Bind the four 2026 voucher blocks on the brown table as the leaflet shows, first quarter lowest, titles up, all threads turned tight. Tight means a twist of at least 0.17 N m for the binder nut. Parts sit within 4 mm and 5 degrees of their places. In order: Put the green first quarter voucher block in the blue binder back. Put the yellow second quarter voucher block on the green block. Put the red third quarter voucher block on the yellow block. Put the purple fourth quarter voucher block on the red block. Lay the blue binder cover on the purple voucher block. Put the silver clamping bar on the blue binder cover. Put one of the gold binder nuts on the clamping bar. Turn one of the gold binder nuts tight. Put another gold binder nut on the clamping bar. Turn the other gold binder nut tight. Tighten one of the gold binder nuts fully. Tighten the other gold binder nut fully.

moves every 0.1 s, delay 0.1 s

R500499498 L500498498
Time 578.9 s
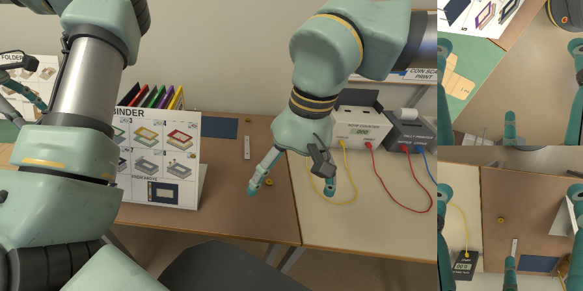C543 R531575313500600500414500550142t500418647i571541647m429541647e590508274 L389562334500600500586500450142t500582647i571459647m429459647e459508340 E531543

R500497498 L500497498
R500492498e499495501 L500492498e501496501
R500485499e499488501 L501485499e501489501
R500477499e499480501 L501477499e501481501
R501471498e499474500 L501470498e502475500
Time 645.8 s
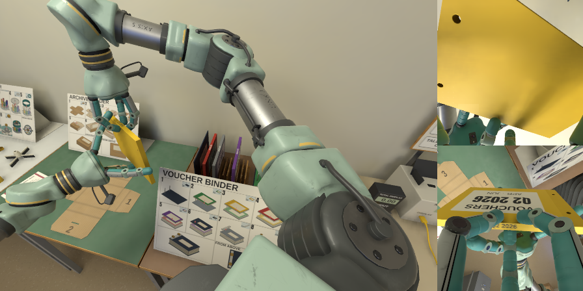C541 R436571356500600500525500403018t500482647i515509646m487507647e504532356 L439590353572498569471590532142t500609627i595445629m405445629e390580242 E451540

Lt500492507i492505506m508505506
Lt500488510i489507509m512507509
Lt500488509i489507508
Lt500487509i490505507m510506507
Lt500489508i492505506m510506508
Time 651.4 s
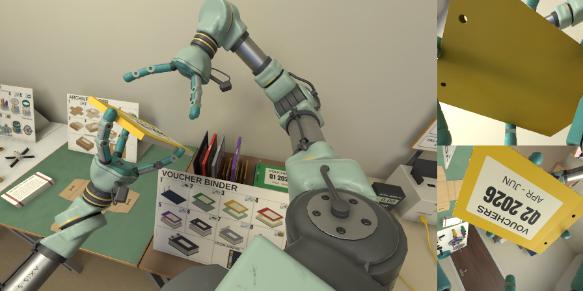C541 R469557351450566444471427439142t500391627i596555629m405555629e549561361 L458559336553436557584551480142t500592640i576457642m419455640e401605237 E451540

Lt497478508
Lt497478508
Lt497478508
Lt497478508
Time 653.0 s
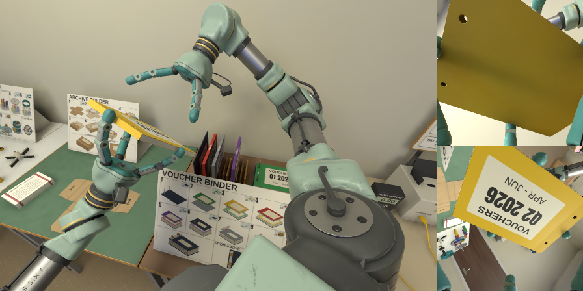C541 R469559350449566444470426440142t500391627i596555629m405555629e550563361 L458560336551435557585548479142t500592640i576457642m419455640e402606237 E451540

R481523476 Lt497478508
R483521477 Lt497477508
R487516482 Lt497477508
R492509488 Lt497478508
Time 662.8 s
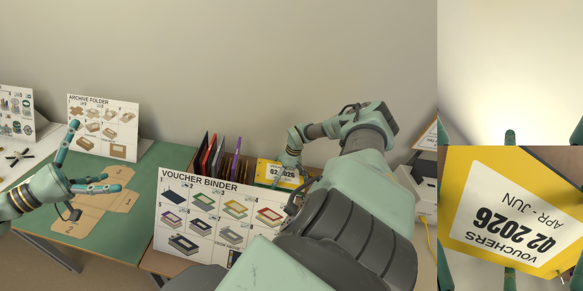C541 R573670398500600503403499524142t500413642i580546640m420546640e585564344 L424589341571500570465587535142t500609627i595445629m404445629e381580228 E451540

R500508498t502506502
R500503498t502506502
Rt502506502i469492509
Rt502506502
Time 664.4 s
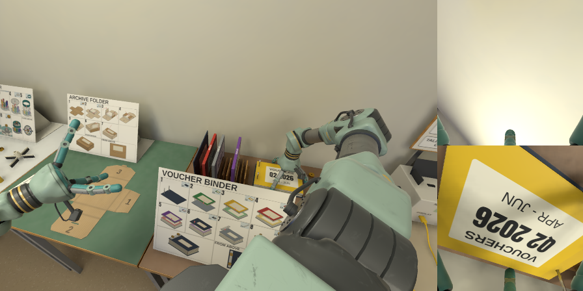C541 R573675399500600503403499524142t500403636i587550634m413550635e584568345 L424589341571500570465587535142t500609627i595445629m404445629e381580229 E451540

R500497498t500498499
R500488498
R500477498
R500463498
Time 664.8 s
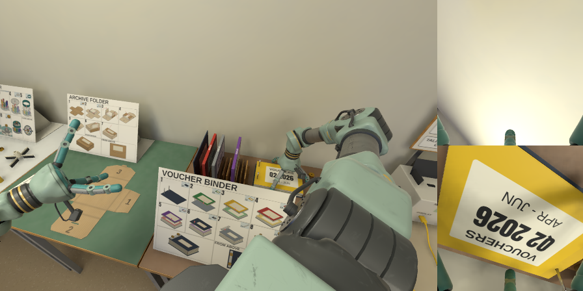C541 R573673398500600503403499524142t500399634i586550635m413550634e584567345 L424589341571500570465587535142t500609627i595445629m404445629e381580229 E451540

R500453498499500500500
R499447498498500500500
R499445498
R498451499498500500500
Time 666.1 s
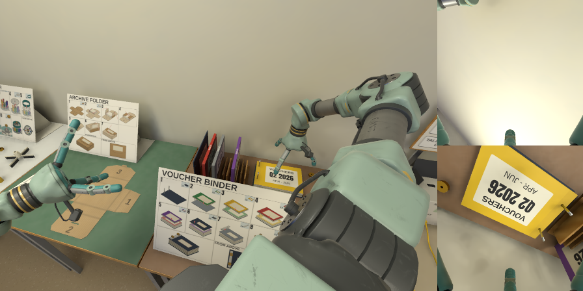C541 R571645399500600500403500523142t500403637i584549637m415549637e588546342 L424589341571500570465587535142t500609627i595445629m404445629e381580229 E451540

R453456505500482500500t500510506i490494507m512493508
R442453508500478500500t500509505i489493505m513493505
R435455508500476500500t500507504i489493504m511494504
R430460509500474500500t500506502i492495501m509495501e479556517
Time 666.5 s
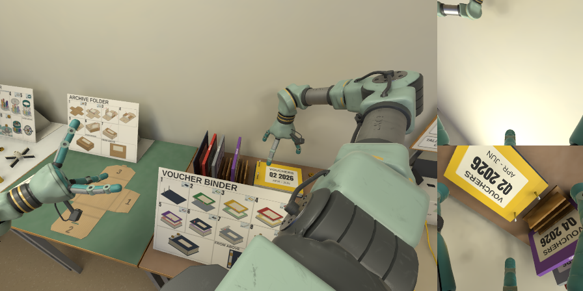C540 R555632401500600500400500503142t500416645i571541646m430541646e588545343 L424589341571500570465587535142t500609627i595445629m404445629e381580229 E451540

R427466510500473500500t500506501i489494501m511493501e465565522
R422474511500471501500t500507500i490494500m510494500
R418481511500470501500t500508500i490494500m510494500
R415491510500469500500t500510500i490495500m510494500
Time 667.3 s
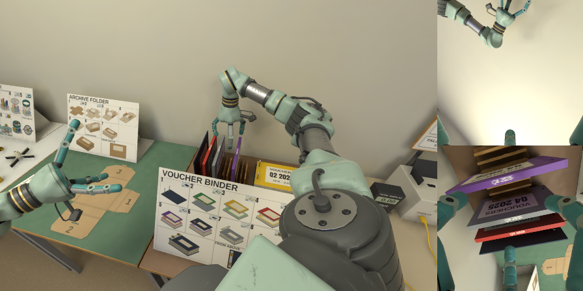C541 R505623409500600499419499441098t500436647i547527647m454527647e558570358 L425589340571500570465587535142t500609627i595445629m404445629e382580228 E451540

R453521505501482500500t500509500i490494500m510494500e450507507
R471515502501489500500t500510500i490494500m510494500e466505504
Rt500510500i489494500m511494500
Rt500509500i489494500m511494500
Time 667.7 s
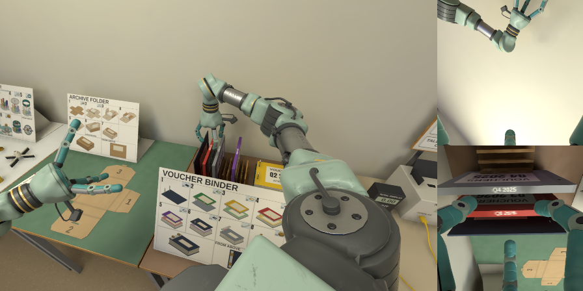C541 R490629411500600499432500427073t500448647i535520647m465520647e541572361 L425589340571500570465587535142t500609627i595445629m404445629e382580228 E451540

Rt500511500i489494500m511494500
Rt500512500i489494500m511494500
Rt500512500i495497500m505497500
Rt500513500i495497500m505497500
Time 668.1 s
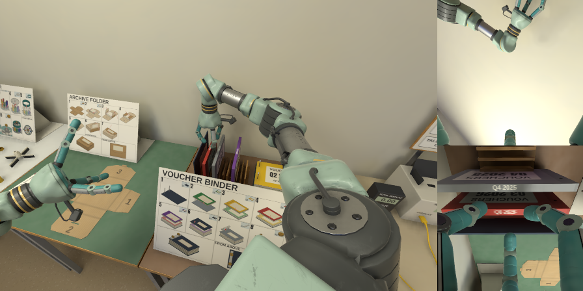C541 R489630411500600500432500426044t500461647i523513647m478513647e540572361 L425588340571500570465587535142t500609627i595445629m404445629e382580228 E451540

Rt500513500i497498500
Rt500504499i498499499m502499499
Rt500508497i488493495m512493495
Rt500503499i497498499m503498499
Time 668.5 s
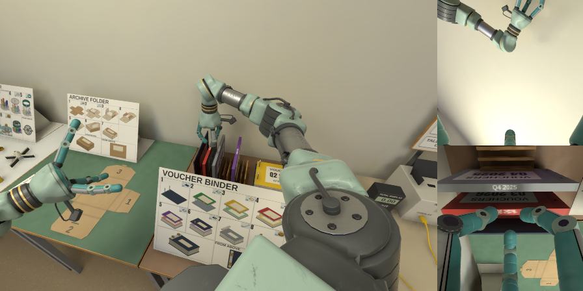C541 R489630411500600500432500426031t500473647i519511646m481511646e540572361 L425589340571500570465587535142t500609627i595445629m404445629e382580228 E451540

Rt500511497i489494495m511493495
Rt500516494i483490490m516490490
Rt500498501i503502502m496502502
Rt500494503i511506505m489507505
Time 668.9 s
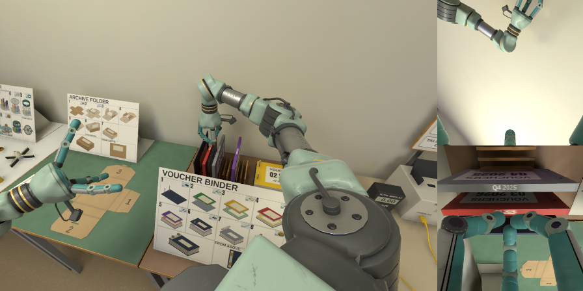C541 R489630411500600500432500426001t500487642i506503640m494502640e540572361 L425589340571500570465587535142t500609627i595445629m404445629e382580228 E451540

Ri512508506
hold
hold
R500508498
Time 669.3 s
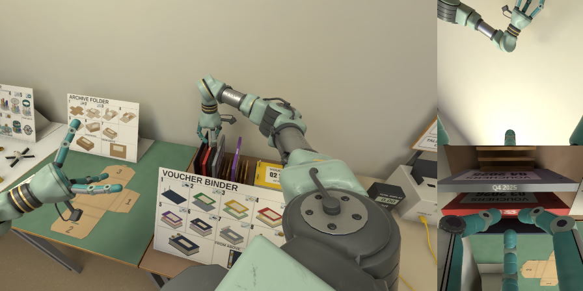C541 R489630411500600500432500426026t500478646i518510646m482510646e540572361 L425589340571500570465587535142t500609627i595445629m404445629e382580228 E451540

R500517498
R500524498500499500500
R500524498
R500521498
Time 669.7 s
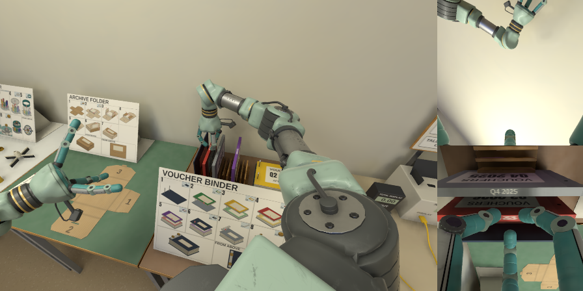C541 R489635411500600500433500426027t500478646i518510647m482511646e540575360 L425589341571500570465587535142t500609627i595445629m404445629e382580228 E451540

R500517498
R500510498
hold
R500501498
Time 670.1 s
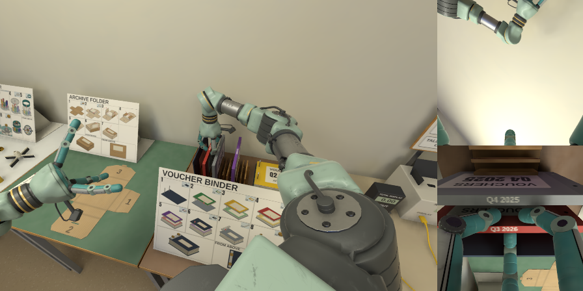C541 R489641411500600500433500426026t500478646i518510647m483510646e539578360 L425589341571500570465587535142t500609627i595445629m404445629e382580228 E451540

Rm498501501
hold
hold
Rt500503500i498499500m508495500
Rm512493495
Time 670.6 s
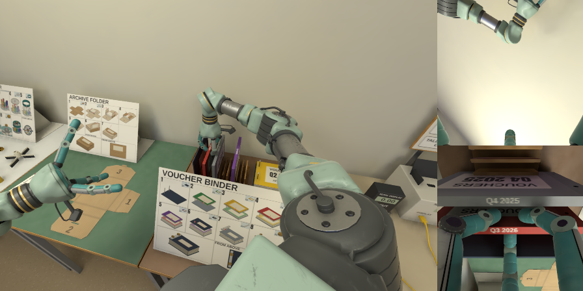C540 R489641411500600500433500426026t500478646i518510647m483510646e539578360 L425589341571500570465587535142t500609627i595445629m404445629e382580229 E451540

Rm512493495
hold
Rt500503500i497500499
Rt500504500i496500499
Rt500505500i495501499
Ri495501499
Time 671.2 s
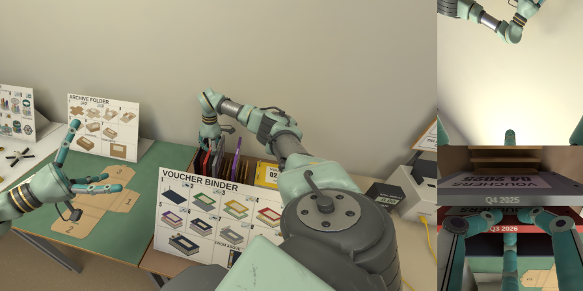C541 R489642411500600500433500426019t500481647i517509647m488507646e539578359 L425589340571500570465587535142t500609627i595445629m404445629e382580228 E451540

Rt500505499i494501499
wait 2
R500486498
R500473498
R500454498
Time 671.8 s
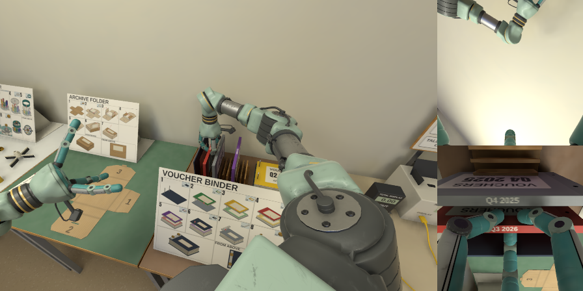C541 R489640411500600500433500426018t500482648i516510647m487508646e539578359 L425589340571500570465587535142t500609627i595445629m404445629e382580228 E451540

R500441498
R501435498
R501437497
R500448497
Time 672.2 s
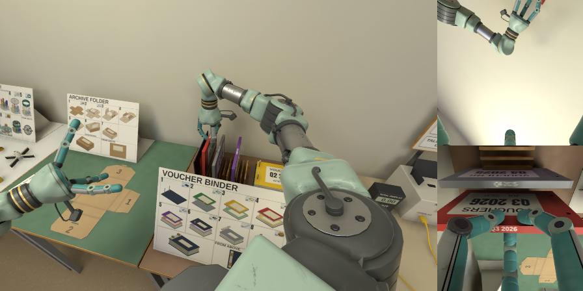C541 R489623411500600500433500426018t500483648i516510647m487508646e541570361 L425589340571500570465587535142t500609627i595445629m404445629e382580228 E451540

R500461498
R500476498
hold
hold
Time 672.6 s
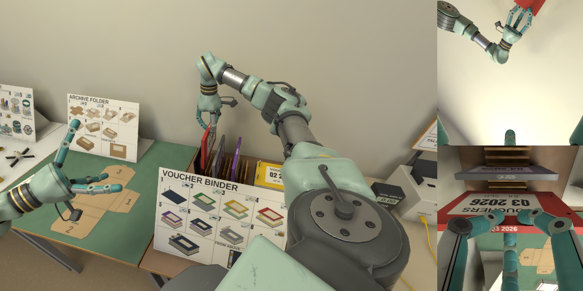C541 R489611411500600500433500426018t500483648i516510647m487508646e541562362 L425589340571500570465587535142t500609627i595445629m404445629e382580228 E451540

hold
hold
R499488497
R498478496501499501500
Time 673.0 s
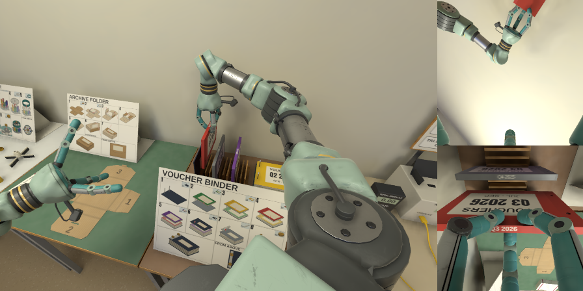C541 R489611411500600500433500426018t500483648i516510647m487508646e541562362 L425589340571500570465587535142t500609627i595445629m404445629e382580228 E451540

R497463494501498501500e496478502
R495453491501497500500e493470502 Le502500505
R485443482500492500500e489461501
R475438472500487500500e485458500
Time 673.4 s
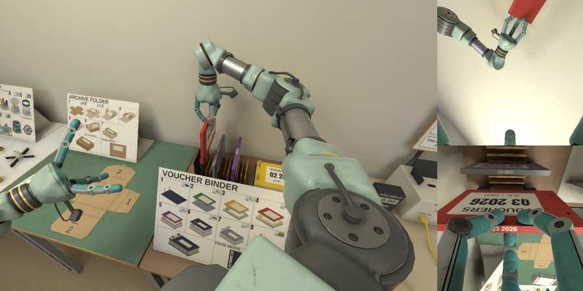C541 R488600409500600500435500424018t500483648i516510647m487508646e541556362 L425589340571500570465587535142t500609627i595445629m404445629e382580228 E451540

R465437462500481500500e480456499
R459440456500478500500e474459498
R455444452500476500500
R452449450500475500500
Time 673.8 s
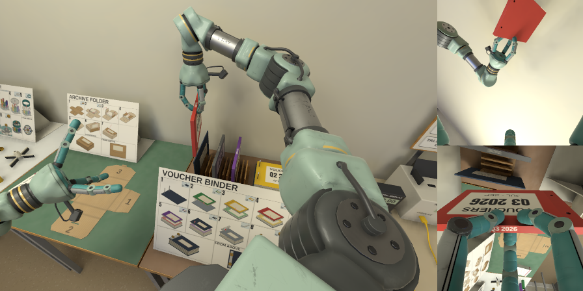C541 R477581398499600500452500413018t500483648i516510647m487508646e537543362 L425589340571500570465587535142t500609627i595445629m404445629e382580228 E451540

R450457447500474500500e462466493
R448464444500472500500
R446474442500471500500
R444483440500470500500
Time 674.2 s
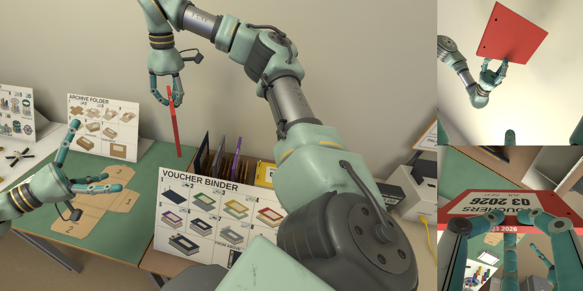C541 R461567381500600500480500402018t500483648i516510647m487508646e527531360 L425588340571500570465587535142t500609627i595445629m404445629e382580228 E451540

R444496441500470500500
R447506444500472500500
R456514453500476500500
R466516463500482500500
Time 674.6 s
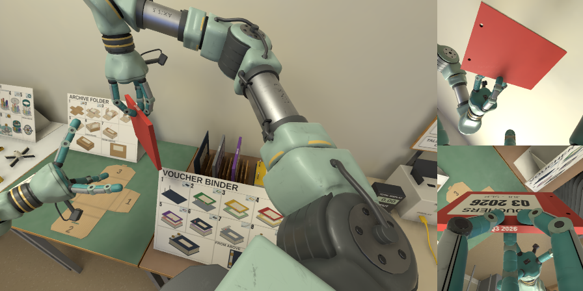C540 R443567363500600501513501401018t500483648i516510647m487508646e512528358 L425588341571500570465587535142t500609627i595445629m404445629e382580229 E451540

R480511477500489501500
R491505487
R498500495
hold
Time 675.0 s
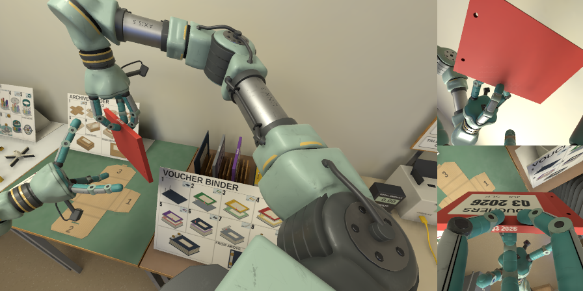C540 R436571356500600501525501403018t500483648i516510647m487508646e505530356 L425588341571500570465587535142t500609627i595445629m404445629e382580229 E451540

hold
hold
hold
hold
R501498497
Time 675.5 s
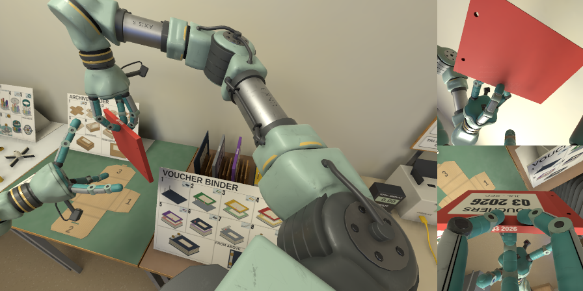C541 R436571356499600500525501403018t500483648i516510647m487508646e504530356 L425588341571500570465587535142t500609627i595445629m404445629e382580229 E451540

hold
hold
hold
hold
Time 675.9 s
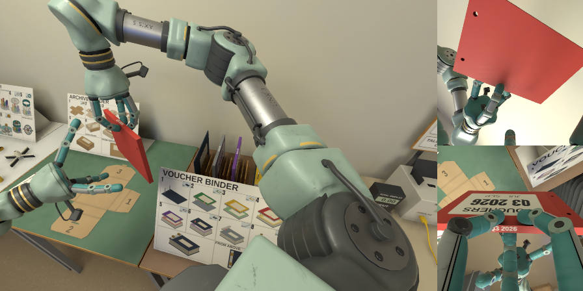C541 R436571356499600500525501403018t500483648i516510647m487508646e505531356 L425588341571500570465587535142t500609627i595445629m404445629e382580229 E451540

L510498506498500500500
L519498514496500500500
L529497522496500500500
L531498525496499500500
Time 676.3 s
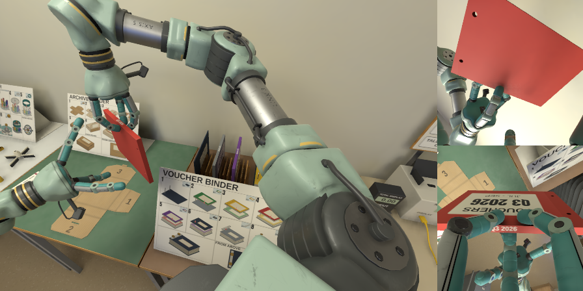C540 R436571356499600500525501403018t500483648i516510647m487508646e505531357 L427588343571501570465587534142t500609627i595445629m404445629e383579231 E451540

L529498524
L525499521
L516499513
hold
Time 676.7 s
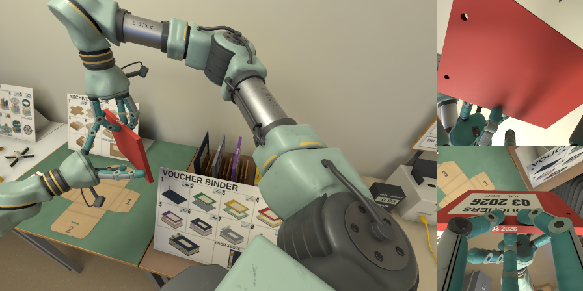C541 R436571356499600500525501403018t500483648i516510647m487508646e504531356 L436588351571504570465589531142t500609627i595445629m404445629e387578239 E451540

hold
hold
hold
L501498498
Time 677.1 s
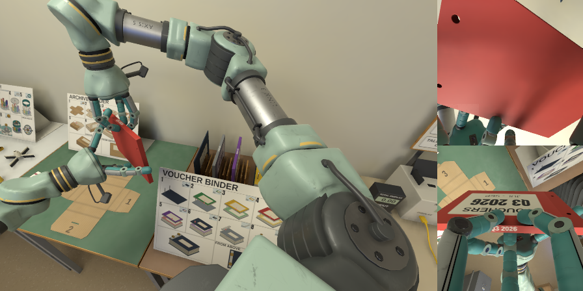C541 R436571356499600500525501403018t500483648i516510647m487508646e504531356 L438589353571504571465589530142t500609627i595445629m404445629e389578241 E451540

hold
hold
L501497498
hold
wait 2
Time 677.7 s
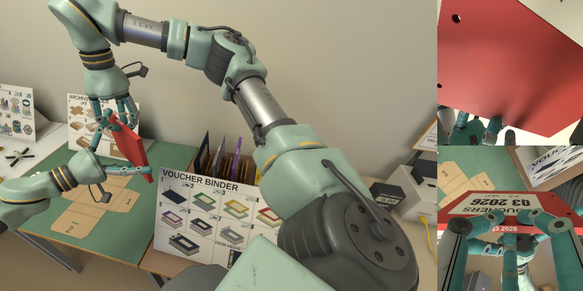C541 R436571356499600500525501403018t500483648i516510647m487508646e504531356 L439588353571504571465589530142t500609627i595445629m404445629e389578241 E451540

Lt500496504i496502503m505503503
Lt500488510i488507508m512507508
Li488507508
Lt500487510i489506508m509505507
Lt500488508i489506508m509505507
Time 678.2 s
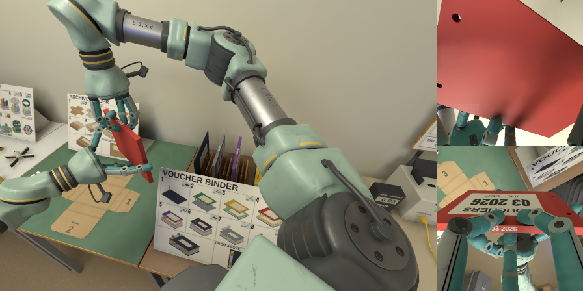C541 R436571356499600500525501403018t500483648i516510647m487508646e504531356 L439588353571504571465589530142t500600635i586450635m414450635e389578241 E451540

Lt500489507i491505507m511506508
Lt500502498m501501500
Lt500495502i494504503m510507505
Lt500487505i486508506m519512509
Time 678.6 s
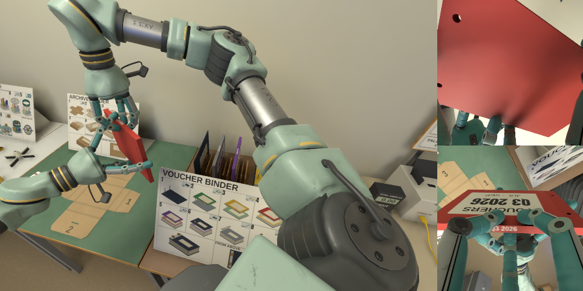C541 R436571356499600500525501403018t500483648i516510647m487508646e504530356 L438588353571503571465589530142t500594640i580454640m417452639e389578241 E451540

Lt500480508i479511507m526516511
hold
Lm524516510
Lt500482507
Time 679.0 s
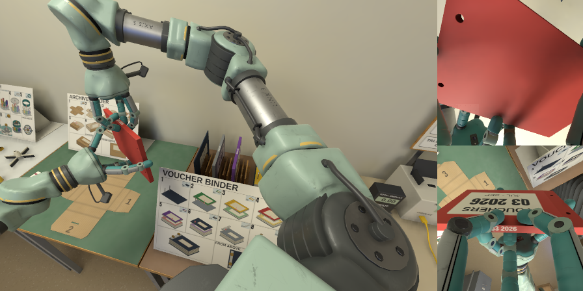C541 R436571356499600501525501403018t500483648i516510647m487507646e504531356 L438588353571503571465589531142t500592640i577456641m420452640e389578241 E451540

Li482509507m523517510
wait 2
R500499498t500499500i501500500m505498498 Lt500482507m523518510
Rt500501500i500500501m501500500
Rt500499500i501501500m499501500
Rt500498500i502502500m497502500
R501498497t500496499i503503499m497502499 Li483508507m523519510
Rt500492499i507505499m493504500
Rt500483498i513508499m487508500
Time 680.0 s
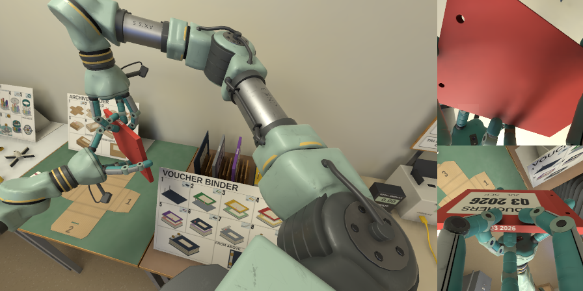C541 R436571356499600500525501403025t500479648i519511647m484509646e504531356 L438588353571503571465589530142t500592640i576456642m420453639e389578241 E451540

Rt500477499i518511500m481511501
Rt500476499i522512500m477514500
Rt500476500i524513500m476514500
Rt500476500i524514500m475515500 Lt499481507i485508506m523519510
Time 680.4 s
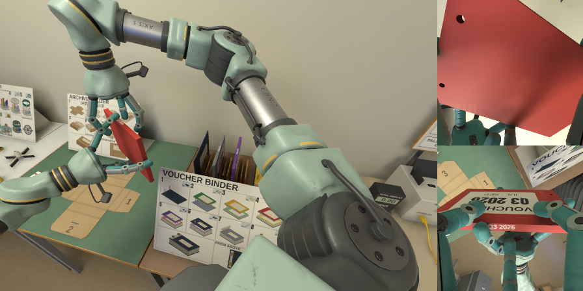C541 R436571356499600500525501403073t500453646i539522647m463521647e504531356 L439588353571504571465589530142t500592640i576456642m419454640e389578241 E451540

Rt500477501i525514500m475514500
Rt500476499i524514497m476514498
Rt500476495i524514492m476514493
Rt500473488i524514486m476514487
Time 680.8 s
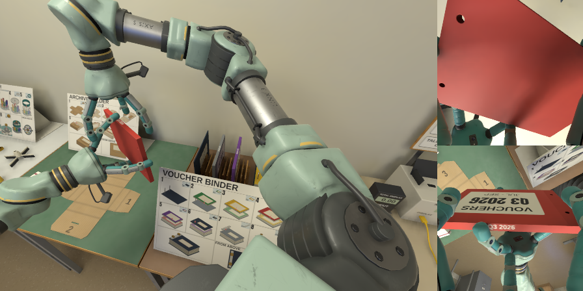C541 R436571356499600500525501403140t500423647i569540646m433539647e505531356 L439588353571504571465589530142t500592640i576456642m419454640e389578241 E451540

Rt500475484i524514484m475515483
Rt500482487 Lt499480508i486508506m523520510
Rt500488490
Rt500495495
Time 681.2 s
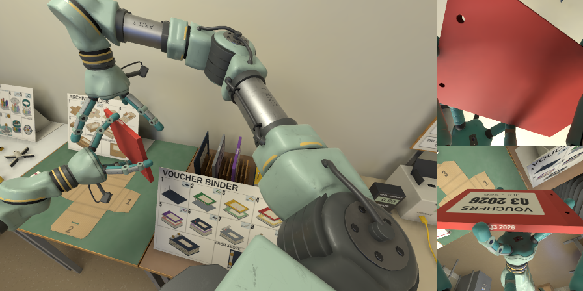C541 R436571356499600500525501403142t500395631i595555630m406554630e505531356 L439588353571504571465589530142t500592640i577456642m419454640e389578241 E451540

Ri500500499 Lt499480508
Lt499479508m522520510
Lt499479508i487507505
R500492498 Lt499479508
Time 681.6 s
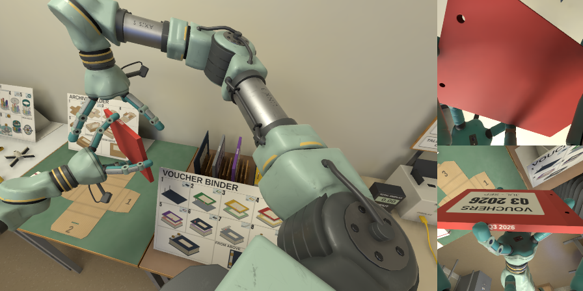C541 R436571356499600500525501403142t500391627i595555629m405555629e505531356 L439588353571504571465589530142t500593640i576456642m419454640e389578241 E451540

R500481498 Lt499479508m523520510
R503465498499500500500 Lt499479508
R508451497497501501500 Lt499479508i488506505
R520446495493504503500 L505493495500501497500t498478508
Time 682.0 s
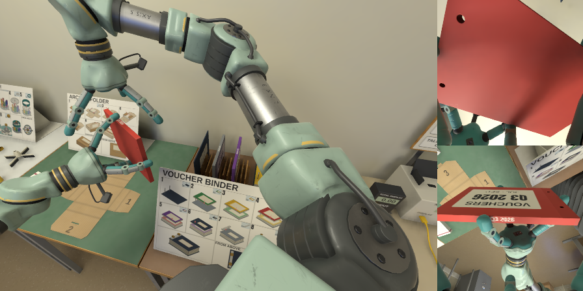C541 R436565356499600500525500403142t500391627i595555629m405555629e504527355 L439588353571504571465589530142t500593640i576457642m419454640e389578241 E451540

R535449493488508505500 L511485491498503492500t498478508i489506505m523521510
R548460492482513507500 L520474486496506484500t498478508
R554472491477517509500 L529464482494509476500t498478508
R553485489473521509500e551535519 L534457478491511469500t498478508
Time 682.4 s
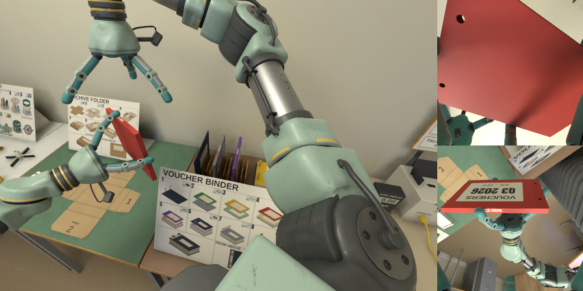C540 R447549354493599486516488402142t500391627i595555629m405555629e513520355 L442584351573498568476593529142t500593640i577456642m419454640e389578241 E451540

R548495489471524509500 L536453475489513464500t498478508i490506505
R541504491470526508500 L533453473488514460500t498478508i490506504
R535511493470527508500 L528456474487514458500t498478508
R529517496471527507500 L522462476486514457500t498478508
